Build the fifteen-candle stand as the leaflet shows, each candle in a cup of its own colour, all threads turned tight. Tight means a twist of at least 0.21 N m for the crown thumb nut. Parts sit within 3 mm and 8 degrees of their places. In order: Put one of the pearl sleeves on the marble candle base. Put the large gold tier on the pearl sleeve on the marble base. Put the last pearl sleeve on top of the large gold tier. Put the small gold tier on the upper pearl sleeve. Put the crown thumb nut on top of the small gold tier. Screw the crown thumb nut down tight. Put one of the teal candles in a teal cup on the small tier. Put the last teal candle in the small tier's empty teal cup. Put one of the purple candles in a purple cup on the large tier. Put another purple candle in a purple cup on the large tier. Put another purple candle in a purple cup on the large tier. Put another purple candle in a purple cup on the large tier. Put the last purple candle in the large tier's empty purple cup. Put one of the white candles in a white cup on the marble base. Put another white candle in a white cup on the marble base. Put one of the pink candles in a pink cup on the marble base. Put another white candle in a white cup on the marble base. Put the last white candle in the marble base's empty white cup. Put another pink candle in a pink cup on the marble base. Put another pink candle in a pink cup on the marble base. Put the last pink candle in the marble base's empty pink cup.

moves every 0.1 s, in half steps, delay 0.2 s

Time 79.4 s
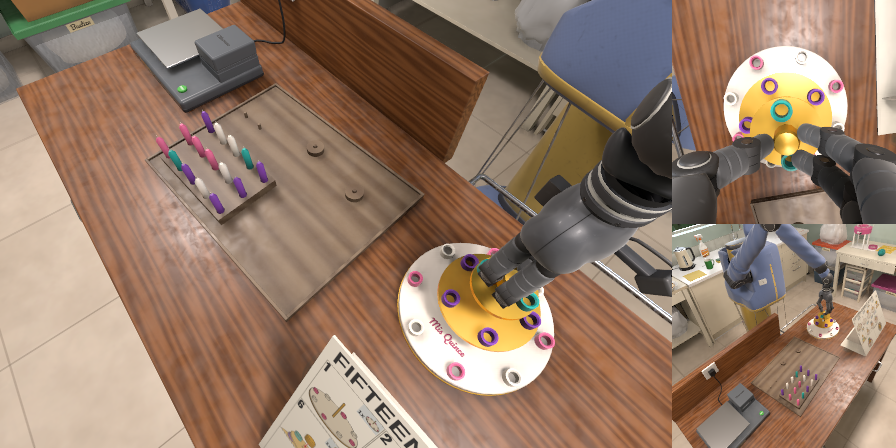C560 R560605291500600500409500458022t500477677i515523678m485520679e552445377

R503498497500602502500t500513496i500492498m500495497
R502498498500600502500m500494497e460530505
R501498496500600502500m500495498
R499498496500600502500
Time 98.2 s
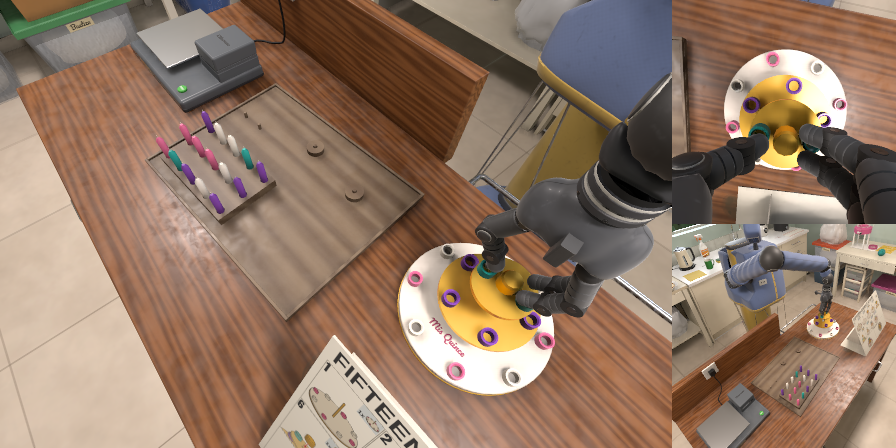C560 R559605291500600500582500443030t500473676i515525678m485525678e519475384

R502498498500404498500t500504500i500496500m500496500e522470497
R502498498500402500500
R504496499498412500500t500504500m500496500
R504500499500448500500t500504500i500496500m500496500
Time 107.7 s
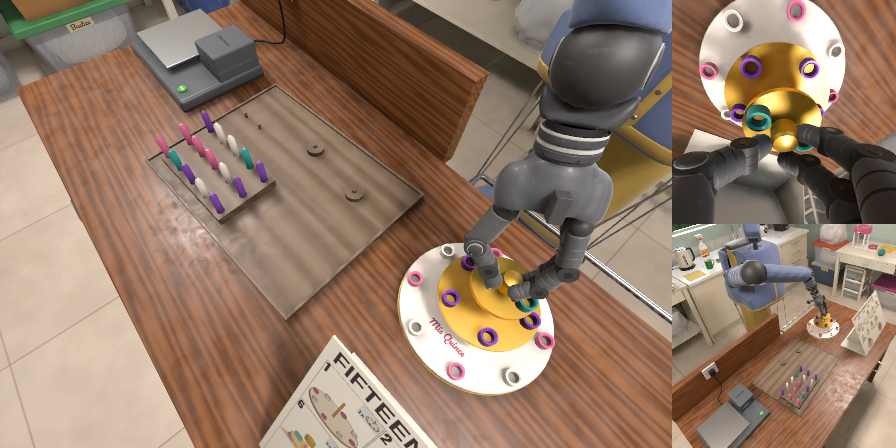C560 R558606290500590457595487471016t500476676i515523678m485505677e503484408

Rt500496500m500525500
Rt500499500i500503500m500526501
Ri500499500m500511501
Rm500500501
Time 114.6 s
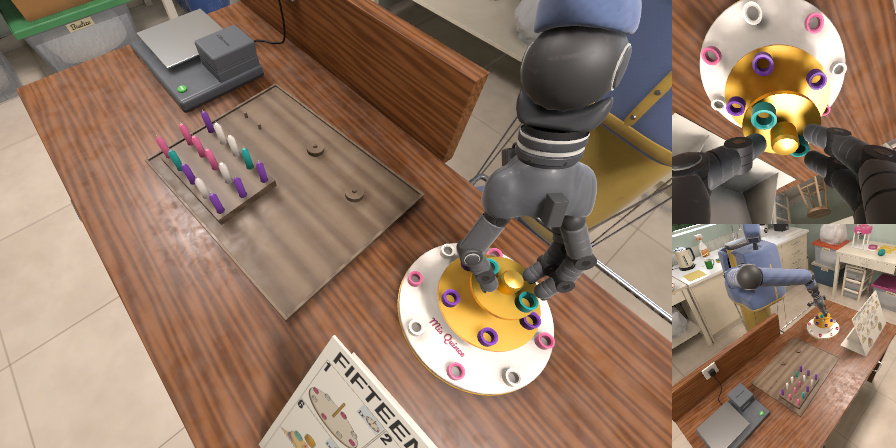C560 R559607291510591459599487497038t500470677i515529678m485532678e500487413

R502494500
R502490500
R502482500t500505500i500494500m500496500
R497466503502498502500
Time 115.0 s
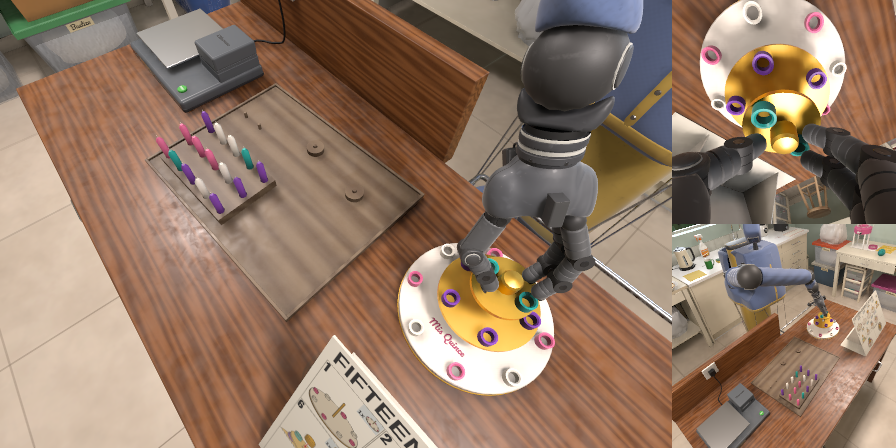C560 R559606291510591459599487497036t500470677i515529678m485529678e500486413

R485458514503496503500t500505500i500495500m500496500
R458472532503488505500t500501500i500499500m500499500e497482550
R433492550506482509500t500505499i500496499m500497500e491490563
R421508558508480510500t500501500i500499500e489498562
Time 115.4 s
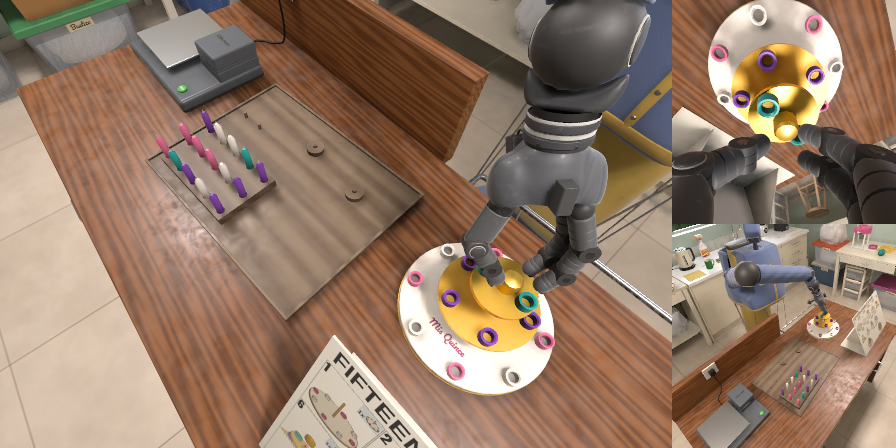C560 R556599293510591460599489499026t500475677i515523678m485525678e501482420

R419514559508480510500t500504499i500496499m500497499e490500557
R418514557508478510500t500499500i500501500m500499500e492498557
R421516558508478510500e495500550
R421516558508480510500t500498501e496500548
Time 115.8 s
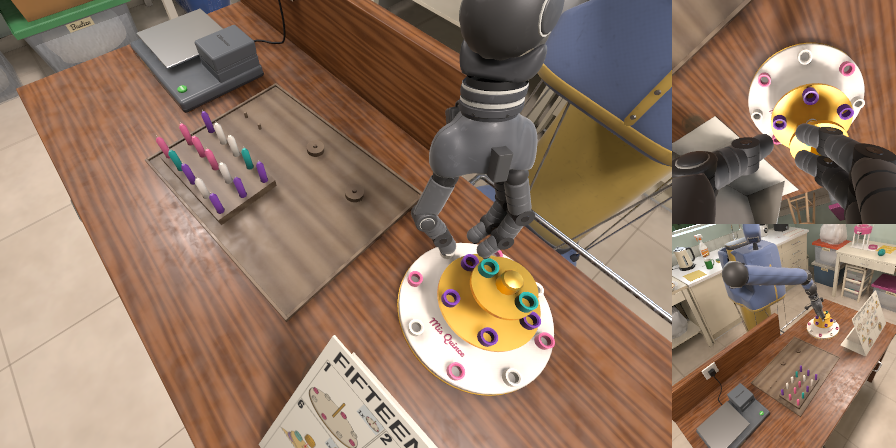C560 R538602306509594466599496514021t500478676i515521678m485522677e499481433

R421514558508480510500e497500544
R419514559510478510500e498500539
R419514559510478510500e500500535
R419516559510478510500e499500533
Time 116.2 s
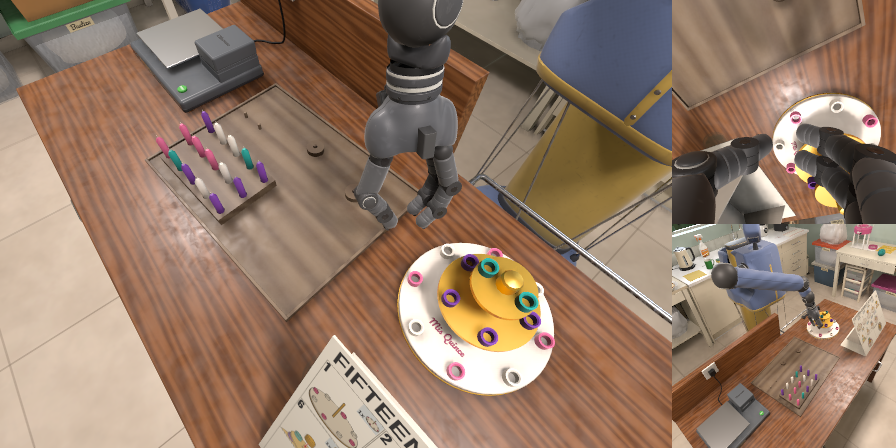C560 R520605319507596473595501530024t500476677i515522678m485523678e499481443

R421516558510478508500e497506531
R420514556508478508500e487528536
R419514559508478508500e487530534
R419516559510478508500e484536530
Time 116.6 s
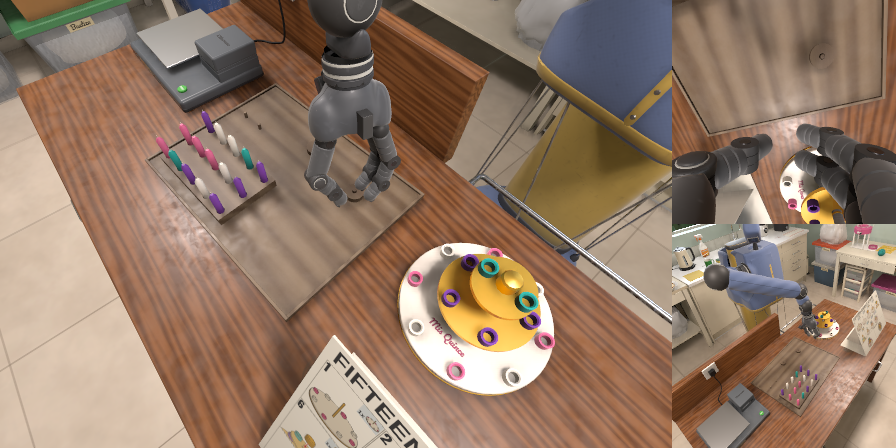C560 R502609333506598480589504546024t500476677i515522678m485522678e498483452

R420516556510478508500e485538526
R420516556510478508500e483544526
R420514556510478508500e486538521
R421514558511478506500
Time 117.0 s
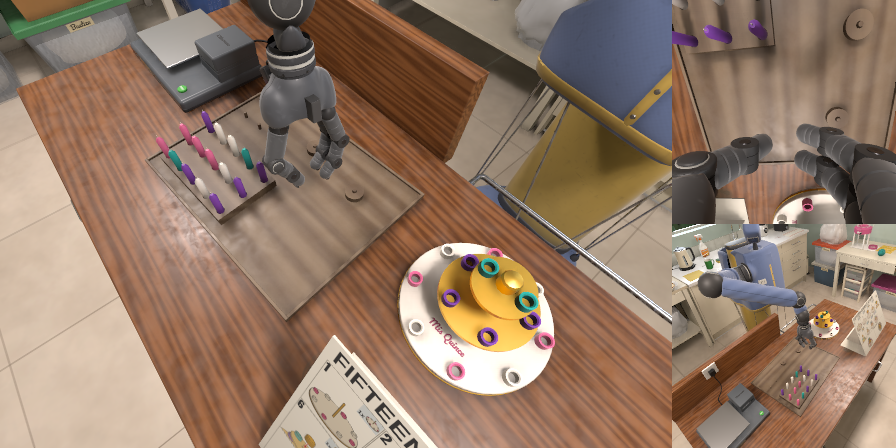C560 R483613346504599487579505561024t500476677i515522678m485522678e495490459

R421514558511478506500e490528510
R422514554510478506500e488534513
R428516553509480504500
R444510541507486505500
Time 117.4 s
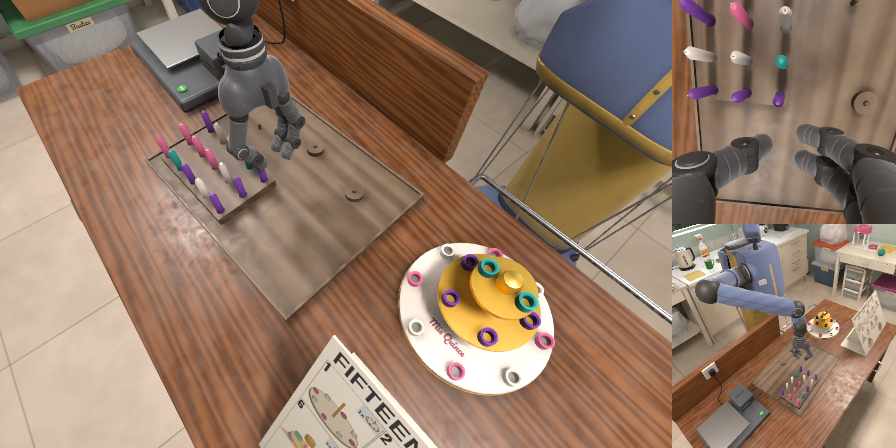C560 R466617359502600495568502574024t500476677i515522678m485522678e493496463

R464504524505490505500
R484500512
hold
hold
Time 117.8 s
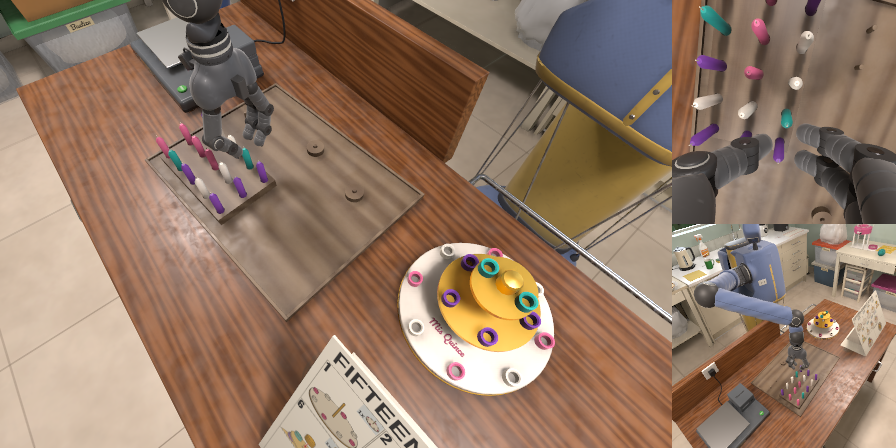C560 R454620367500600499560500580024t500476677i515522678m485522678e493497464

hold
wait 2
R503494497
hold
hold
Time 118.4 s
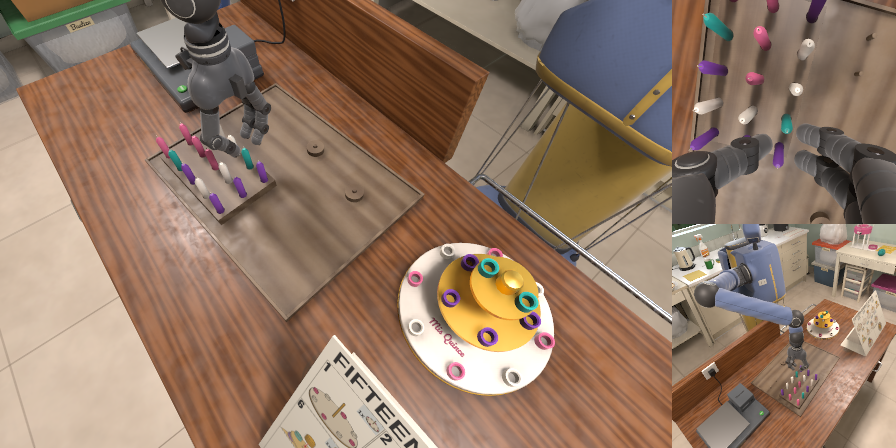C560 R454620368500600500560500580024t500476677i515522678m485522678e493497463

R502502500
R502520502
R503538503t500505500i500496500m500497500
R503542503i500495500m500496500
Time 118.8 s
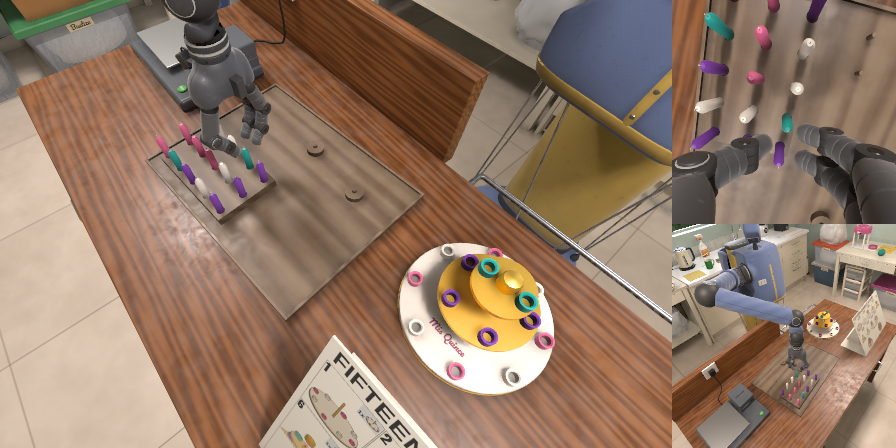C560 R454620367500600500560501580024t500476677i515522678m485522678e493498463

R502534502t500506500m500496500
R502518500t500506500i500495500m500496500
Rt500505500i500495500m500496500
Rt500506500i500495500m500496500
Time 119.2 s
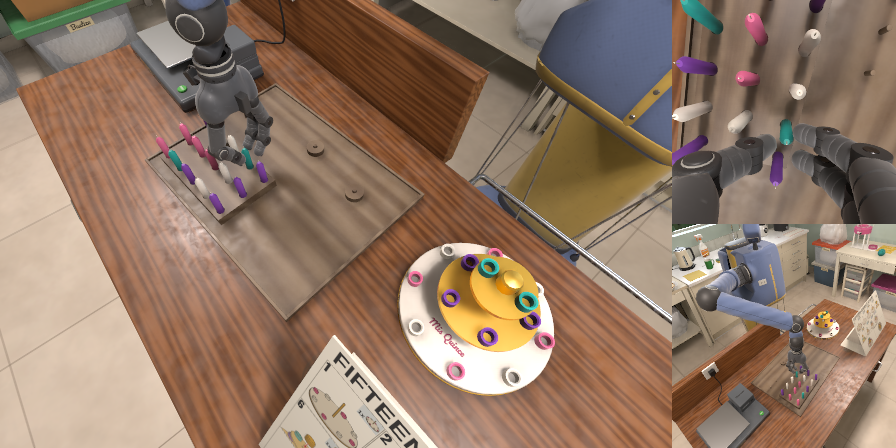C560 R454629368500600500560500580014t500482677i515518678m485519678e491502463

Rt500500499i500501500m500496501
Ri500500499m500496500
Rt500499499i500500499m500495500
Rm500494500
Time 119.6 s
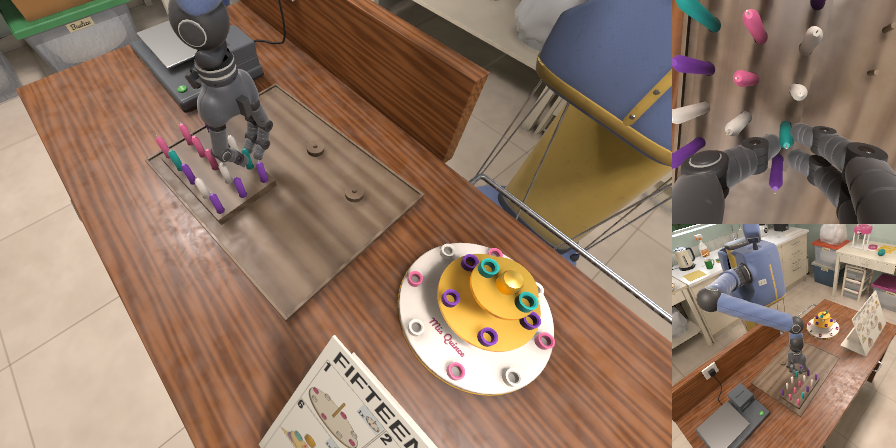C560 R454629368500600500560500580008t500485677i515517679m485514678e491502463

R504494499m500495500
R504478499t500502499i500498499m500500499
R504456499t500505498i500496498m500499498e506480499
R506438499t500506498i500495498m500499498e510468498
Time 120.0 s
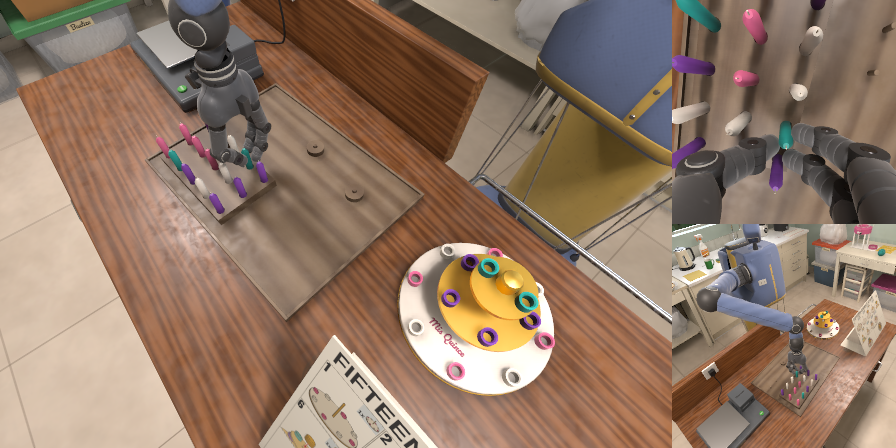C560 R454629368500600500560500580006t500484676i515517678m485508678e491501463

R509426496
R524416487t500503499
R540410475502502500500
R559418462502504500500
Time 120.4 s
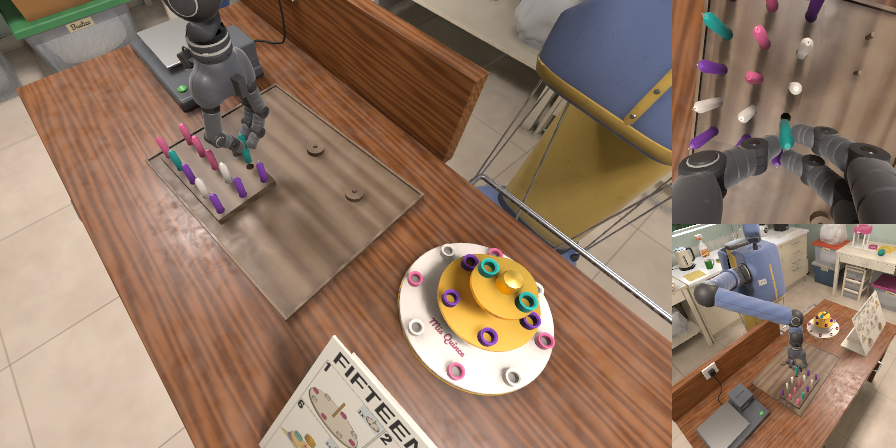C560 R455615367499600499560501580003t500487676i515516678m485507676e494493465

R572432453502504498500e512464473
R581448449502504498500e511470465
R586460444502506500500e508478461
R590472443502506498500e503486458
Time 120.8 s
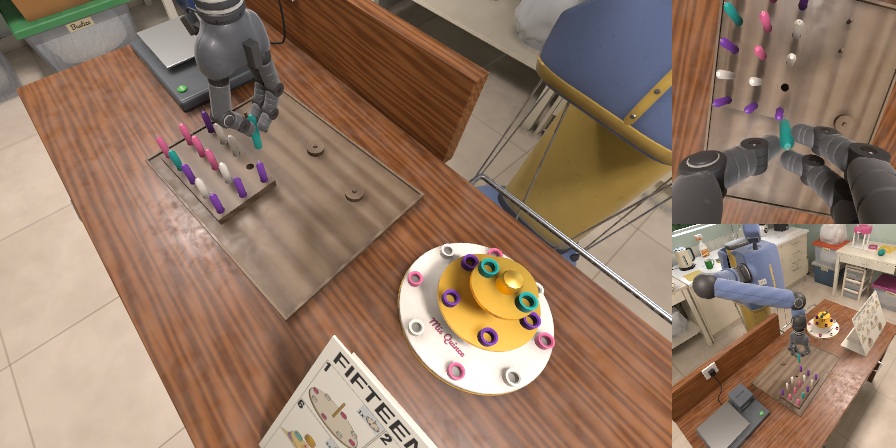C560 R468599359500600500562500579003t500486676i515516678m485507676e498484460

R592478443500506498500e502488454
R594484442500506498500e502492452
R595488440500506498500e512476444
R593490440500506498500e521462438
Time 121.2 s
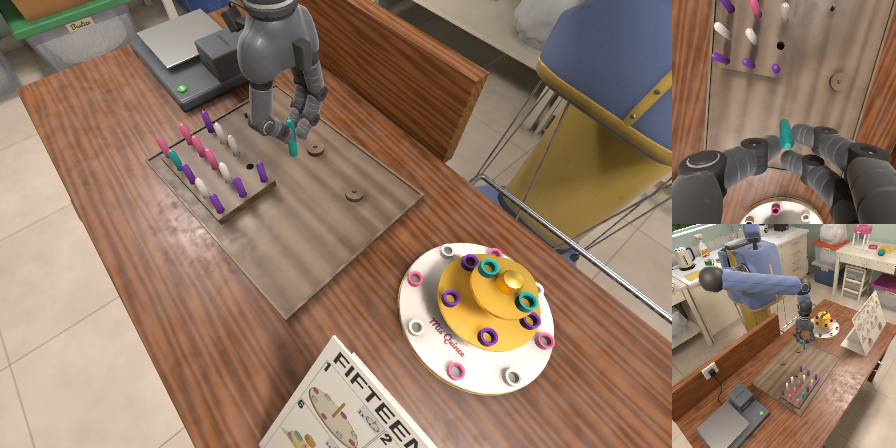C560 R487594346500600500565500576003t500486676i515516678m485507676e499481450

R593490440500504498500e517472439
R594490442500504498500e509490441
R592490443500506498500e509496439
R592492443500506498500e511498436
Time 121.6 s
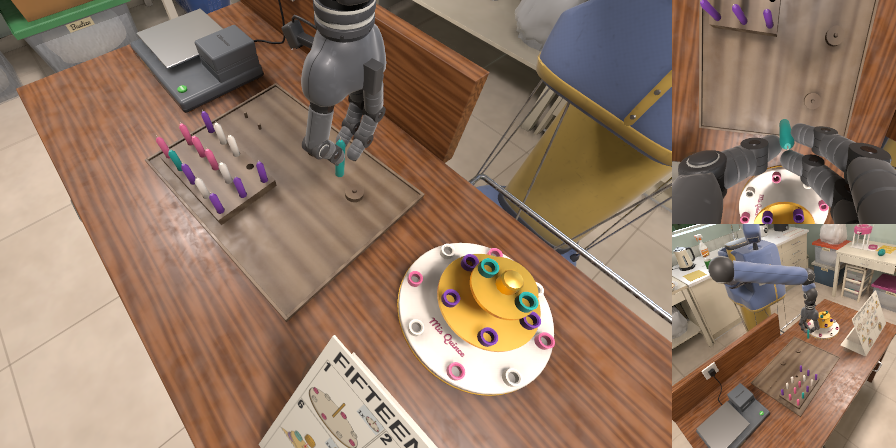C560 R507592333500600500568500573003t500486676i515516678m485507676e503474436

R594492442500506498500e511498436
R593490440500506498500e514498431
R593490440500506498500
R593490440500504498500
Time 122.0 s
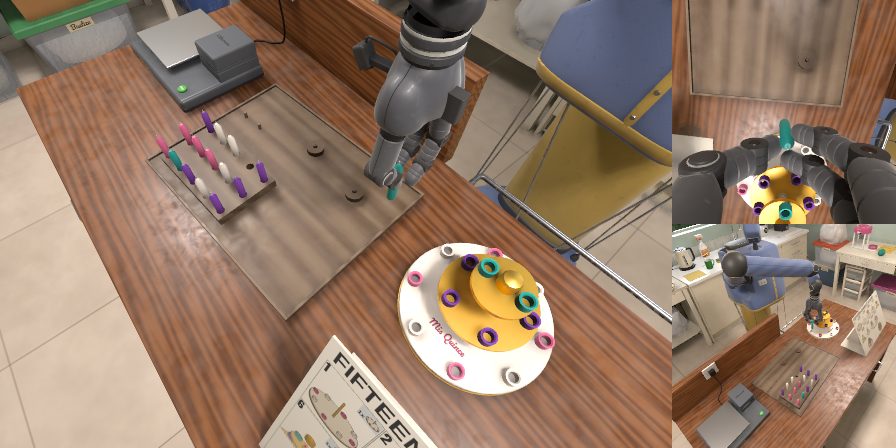C560 R527591321501600500572499570003t500486676i515516678m485507676e507472421

R592490443500504498500
R590490443500506498500e527498427
R586492446500506500500e530496430
R570492456500504500500e523500446
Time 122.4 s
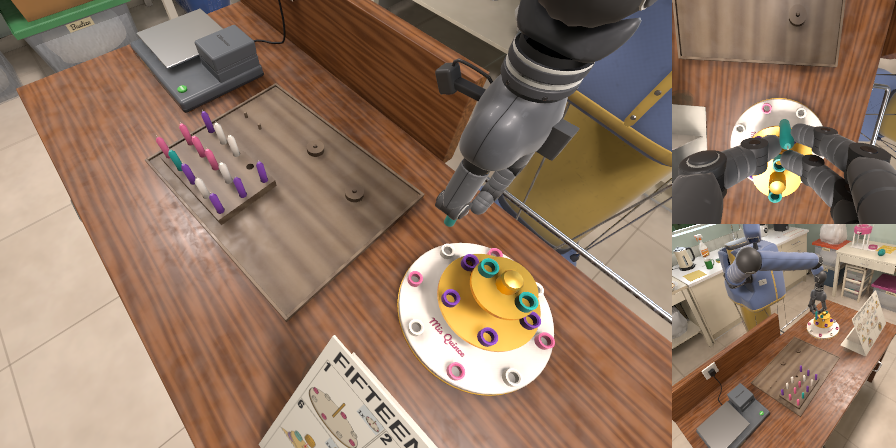C560 R547589308502600500574499567003t500486676i515516678m485507676e512471404

R547494471e513504464
R524496487e501504487
hold
hold
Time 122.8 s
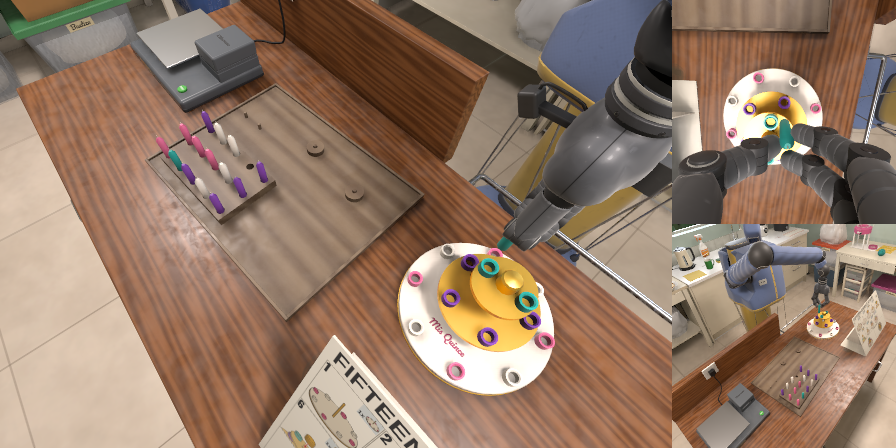C560 R559588300501600501576498565003t500486676i515516678m485507676e516470395

hold
R494502489
R484504481502500500500
R479506480504500499500
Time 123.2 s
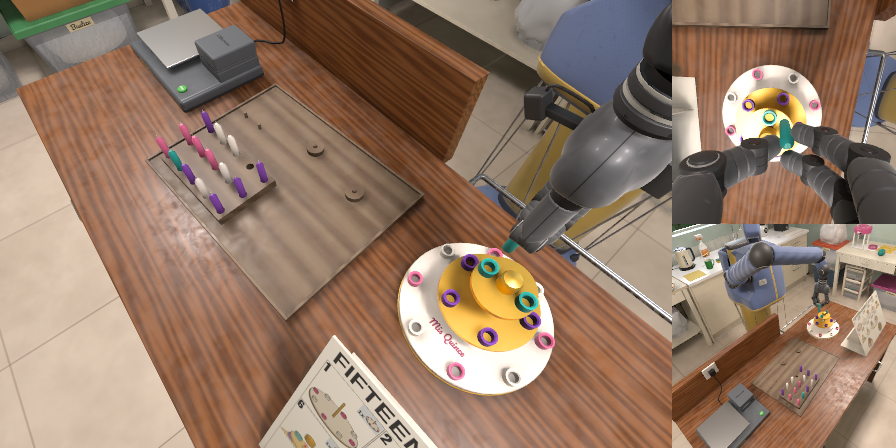C560 R559588299502600500576498565003t500486676i515516678m485507676e516471395

R482506482504502499500
R489510488
R499512496500500502500
R502512500
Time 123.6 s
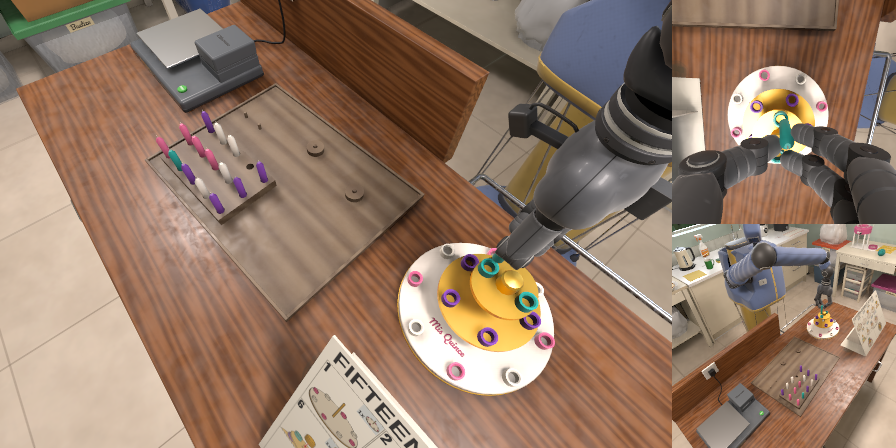C560 R555590295503600503576496565003t500486676i515516678m485507676e516473392

R504512499
R504514499
R504516499
R502516500
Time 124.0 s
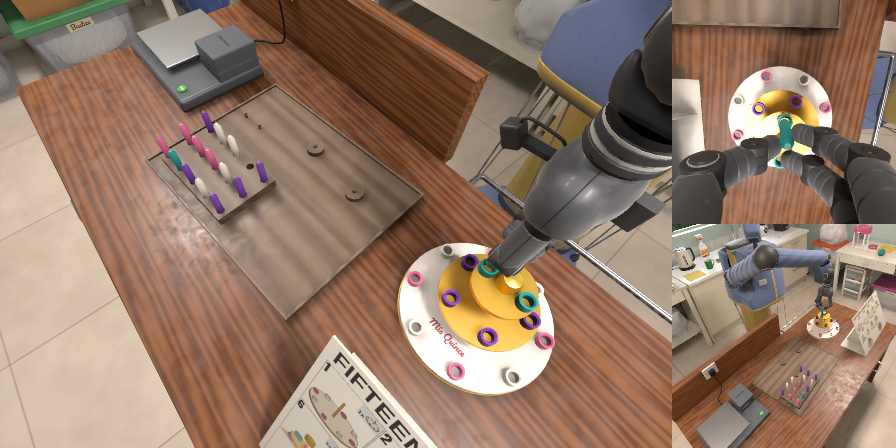C560 R555593295502600503576496565003t500486676i515516678m485507676e516474391

R504516499
R504510499
hold
hold
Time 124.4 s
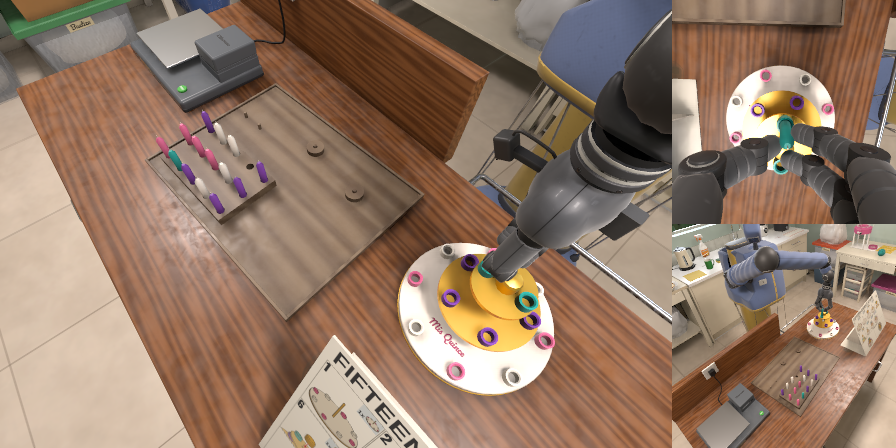C560 R555597295502600503576496565003t500486676i515516678m485507676e515477390

R502496502t500502499i500496499
R502494500t500501500i500498500
Rt500499500i500501500m500501500
R504498499t500498500i500502500m500502500
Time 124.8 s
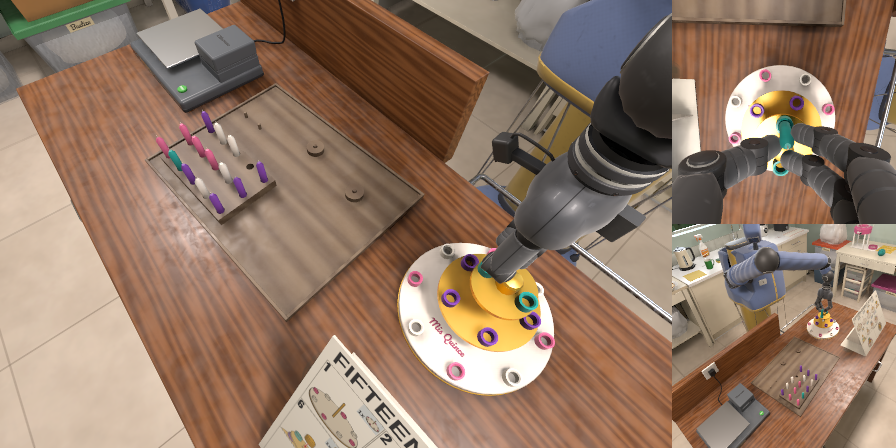C560 R555597295502600503576497565003t500486676i515517678m485507676e515476390

Rt500497499i500503499m500504500
Rt500496500i500504500m500505500
R502492500t500494500i500505500m500510501
R502484500t500494501i500502501m500510502e505490503
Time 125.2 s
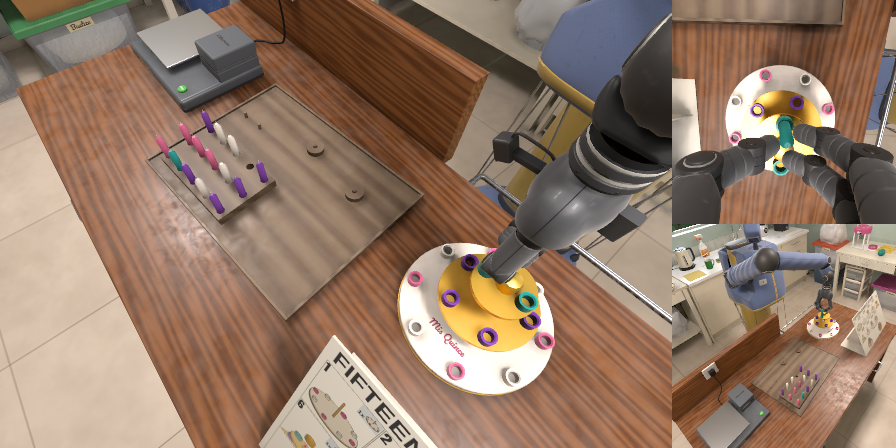C560 R555597295502600503576497565010t500483675i515520678m485511676e515476390

R498466502m500508502e507478513
R489450506
R462446521500498500500
R432450535m500501500
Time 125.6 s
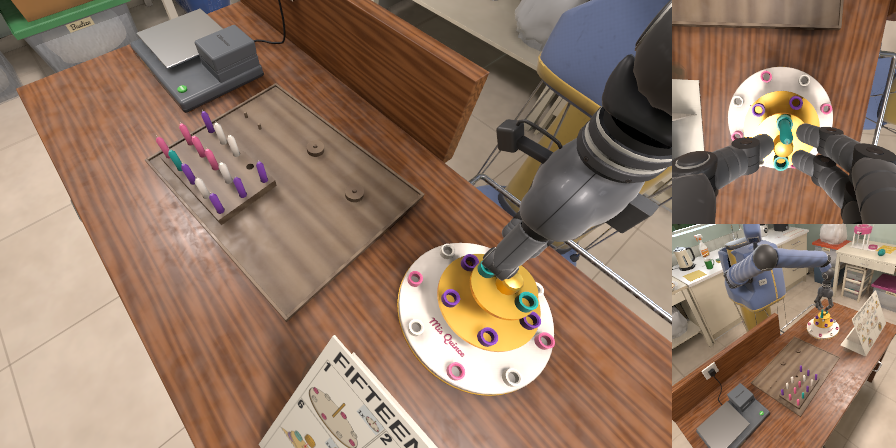C560 R553590296502600503576497565021t500477676i515522678m485520678e516472393

R412470546500498500500m500501500
R408492547500496500500e477498564
R408510547e476506559
R408516547500498502500e473512555
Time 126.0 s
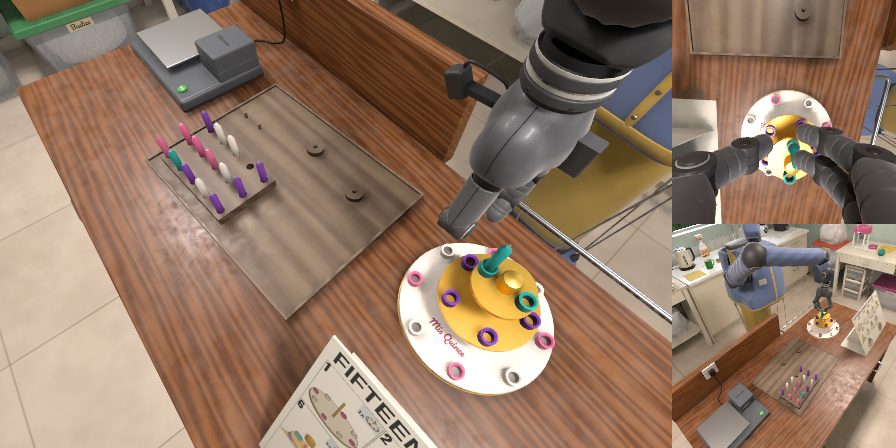C560 R535584305503600502575497567022t500477676i515522678m485522678e512469407

R408522549500496502500e473516555
R410524548
R408526547498498502500
R408526547498496502500
